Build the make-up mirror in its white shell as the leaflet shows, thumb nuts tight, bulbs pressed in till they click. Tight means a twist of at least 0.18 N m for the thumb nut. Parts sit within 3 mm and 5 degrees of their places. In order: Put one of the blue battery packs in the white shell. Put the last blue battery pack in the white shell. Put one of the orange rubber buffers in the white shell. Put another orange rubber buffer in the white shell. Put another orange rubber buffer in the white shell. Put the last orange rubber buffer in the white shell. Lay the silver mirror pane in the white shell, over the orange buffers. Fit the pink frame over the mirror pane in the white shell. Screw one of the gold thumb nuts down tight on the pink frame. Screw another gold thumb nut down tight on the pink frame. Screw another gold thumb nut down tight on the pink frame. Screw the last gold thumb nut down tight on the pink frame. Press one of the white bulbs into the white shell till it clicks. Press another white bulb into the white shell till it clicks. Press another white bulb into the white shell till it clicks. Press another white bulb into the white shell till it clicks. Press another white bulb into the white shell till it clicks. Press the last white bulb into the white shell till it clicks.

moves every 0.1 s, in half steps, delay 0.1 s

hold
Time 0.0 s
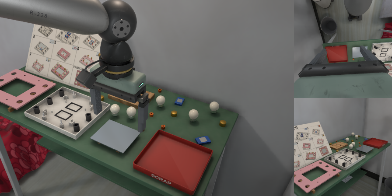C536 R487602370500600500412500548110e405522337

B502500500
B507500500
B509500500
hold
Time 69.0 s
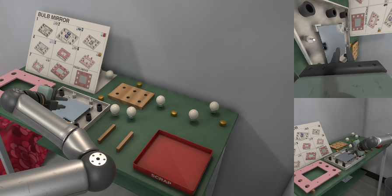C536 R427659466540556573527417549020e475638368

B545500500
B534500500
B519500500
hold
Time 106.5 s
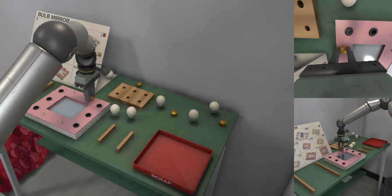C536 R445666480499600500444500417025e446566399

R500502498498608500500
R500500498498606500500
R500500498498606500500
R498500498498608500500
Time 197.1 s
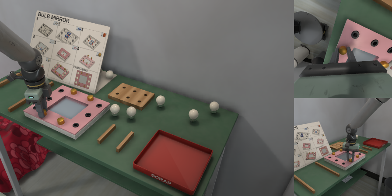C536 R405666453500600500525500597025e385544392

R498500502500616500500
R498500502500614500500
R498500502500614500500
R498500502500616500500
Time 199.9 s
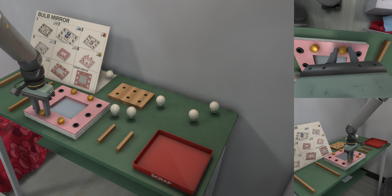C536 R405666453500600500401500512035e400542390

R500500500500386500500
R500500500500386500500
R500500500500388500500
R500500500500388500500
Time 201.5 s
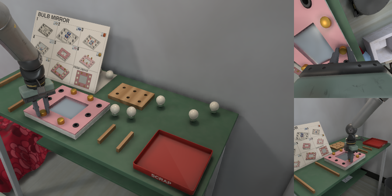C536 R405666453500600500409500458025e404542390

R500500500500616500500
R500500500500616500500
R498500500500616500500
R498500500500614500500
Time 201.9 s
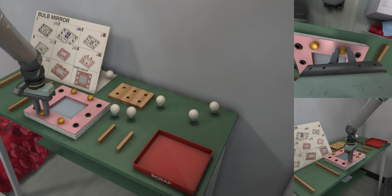C536 R405666453500600500411500545025e398542391

R498500500500614500500
R498500500500616500500e460504504
R498500500500616500500
R498500500500614500500
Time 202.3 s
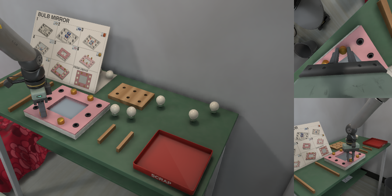C536 R405666453500600500479500598025e390543391

R498500500500614500500
R498500500500614500500
R498500502500616500500
R498500502500616500500
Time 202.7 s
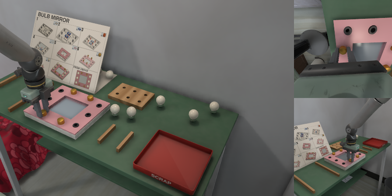C536 R405666453500600500563500578025e382545392

R498500502500614500500
R498500502500616500500
R498498502500616500500
R500498502500608498515
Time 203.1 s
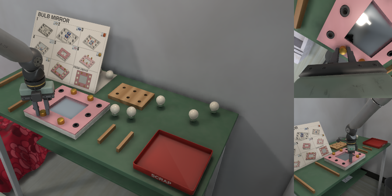C536 R405666452500600500600500500025e373547393

R500498502500566498510
R500500500500522500500
hold
hold
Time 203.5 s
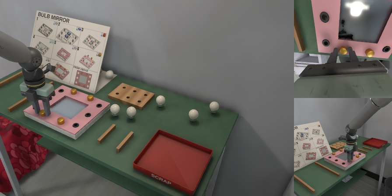C536 R405666453500600500595500470035e370549393

R500500500
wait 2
R500500500500452500500
R500500500500406500500
R500500500500392500500
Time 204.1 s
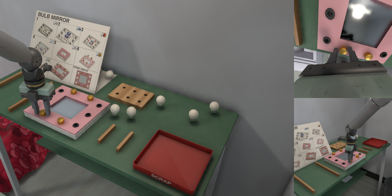C536 R405666453500600500600500506035e374547393

R500500500500390500500
R500500500500390500500
R500500500500390500500
R500500500500392500500
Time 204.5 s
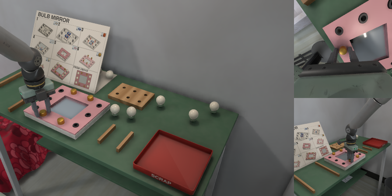C536 R405666453501600500561500579035e382544392

R500498500500392502500
R500500500500390502500
R500500500500390500500
R500500500500392500500
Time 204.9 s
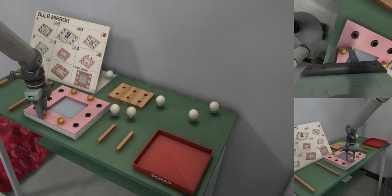C536 R405666453500600500481500598035e390543391

R500500500500392500500
R500500500500392500500
R500500500500390500500
R500500500500390500500
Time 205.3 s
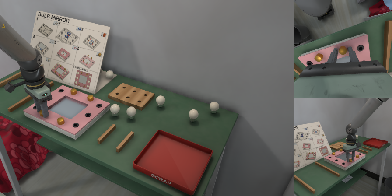C536 R405666453500600500414500551035e397542390

R500500500500390500500
R500500500500392500500e523500499
R500500500498392500500
R500500500498390500500
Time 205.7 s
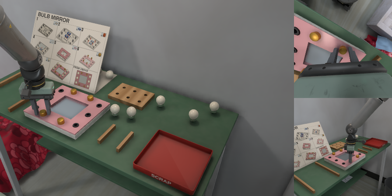C536 R405666453500600500405500469035e403542390

R502500500500390500500
R500500500500392500500
R498500500500392500500
R500500500500390500500
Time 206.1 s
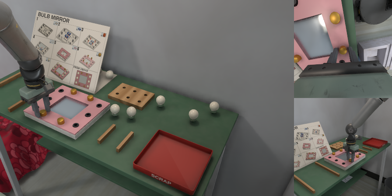C536 R405666453500600500460500408035e410543390

R500500500500398500477
R500500500500438500500
R500500500500480500500
hold
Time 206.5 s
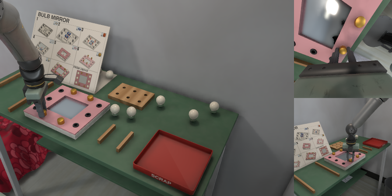C536 R405666453500600500508500400025e414543390

R500500500500508500500
R500500500500546500500
R500500500500588500500
R500500500500604500500
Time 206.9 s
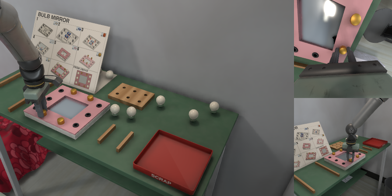C536 R405666453500600500473500404025e411543390

R500500500500606500500
R500500500500606500500
R500500500500606500500
R500500498500606500500
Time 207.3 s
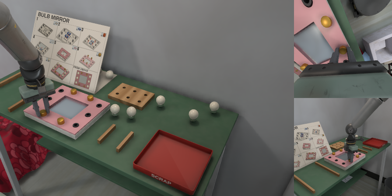C536 R405666453500600500411500454025e405542390

R500500498500606500500
R500500498500606500500
R500500498500606500500
R498500498500606500500
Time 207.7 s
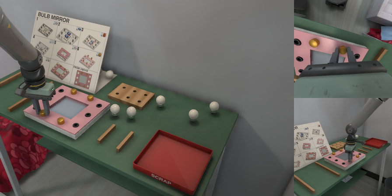C536 R405666453500600500406500534025e399542390

R498500500500606500500
R498500500500606500500
R498500500500606500500e464504505
R498500500500606500500
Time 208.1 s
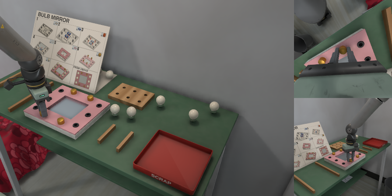C536 R405666453500600500461500592025e392543391

R498500500500606500500
R498500500500606500500
R498500500500598500500
R498500502500560500500
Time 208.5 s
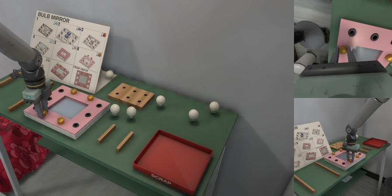C536 R405666453500600500539500592025e385544392

hold
hold
hold
R498498502500512500500
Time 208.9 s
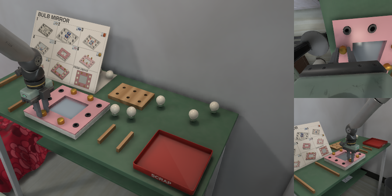C536 R405666453501600500547500588025e384544392

R498498502500526500500
R498498502500530502500
R498498502502530502500
R498500502502530500500
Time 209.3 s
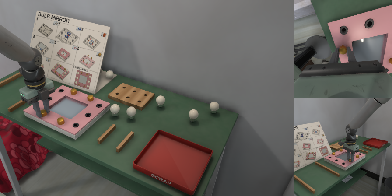C536 R405666453500600500565500576025e382545392

R500500502500530500500
R500498500500530500500
R500498500500530500500
R500500500500532500500
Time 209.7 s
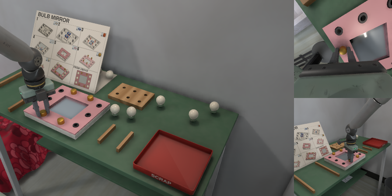C536 R405666453500600500581500558025e380545392

R500500500500530500500
R500500498500522500500
R500500500500514500500
R500500500500512500500
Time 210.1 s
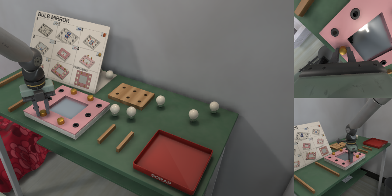C536 R405666453500600500590500544024e378546393

R500500500500510500500
R500500500500510500500
R500500500500512500500
R500500500500520500500
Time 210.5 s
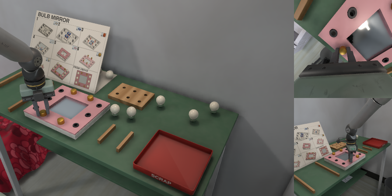C536 R405666453500600500593500536024e377546393

R500500500500528500500
R500500500500532500500
R500500500500490500500
hold
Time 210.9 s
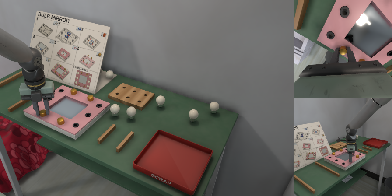C536 R405666453500600500596500527025e377546393

hold
hold
hold
R500500500500548500500
R500500498500596500500
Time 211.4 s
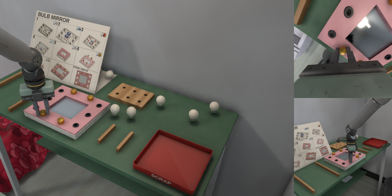C536 R405666453500600500597500526024e375547393

R500500498498612500500e445522507
R500500500498606500500e419540513
R500500502500566500500e436534511
R500500502500522498514
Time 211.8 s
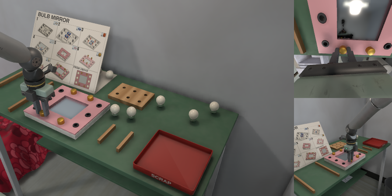C536 R405666453500600500587500451025e362553395

R500500500500504500510
hold
hold
hold
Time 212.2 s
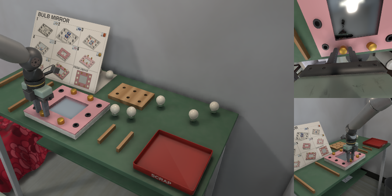C536 R405666453500600500585500447035e362553395

hold
R500478500e488498489
R506452501504498501513e482492478
R525430507515488505500e504476470
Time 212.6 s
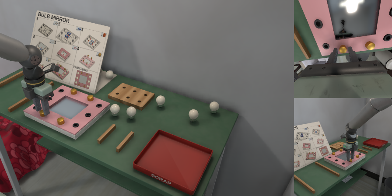C536 R405661453500600501585501447047e360552392

R553422518524476511500e548458467
R584440537530470513500e590462493
R609466554534470512500e606480523
R617478562537472510500e608496540
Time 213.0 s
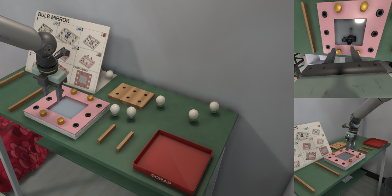C536 R423648461488597522593518468048e376545391

R617478562539472510500e605510543
R617478562540472507500
R617478562540472505500
R617478564542474503500
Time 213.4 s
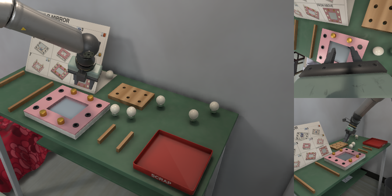C536 R449643475476586545596529496048e399549401

R614482570543476501500
R599496583543476501500
R579516599543478499500
R539540611546480498500
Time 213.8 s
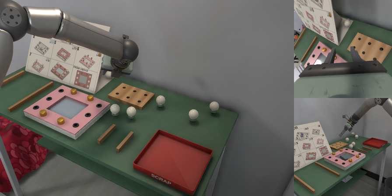C536 R471642493465568564594526523048e423563410

R501558617544482497500
R478568612535486497500
R468568601527492498500
R463562584e502576539
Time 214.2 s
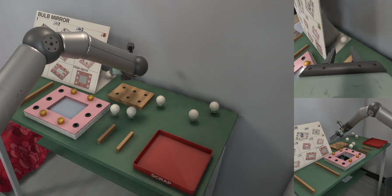C536 R469655517459550576591515539048e433583419

R463556566504500501500e491564533
R473534539
hold
hold
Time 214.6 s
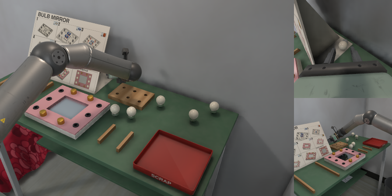C536 R464662526458549577591515540048e432592424

hold
hold
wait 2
R490516518
R480528537
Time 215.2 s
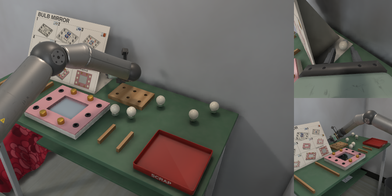C536 R464662527458549577591515540048e432593424

R477530538
R483522531
R486518528
R487514522
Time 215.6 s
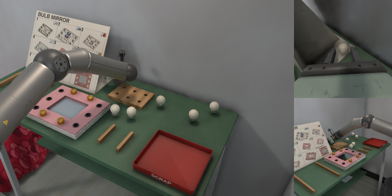C536 R459669534458549577591515540048e432601427

R494506511
hold
hold
R500500500502500500477
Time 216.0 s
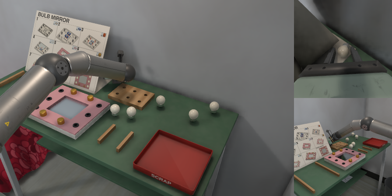C536 R458670537458549577591515540048e431603427

hold
R500500500500500500500
hold
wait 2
R506490491
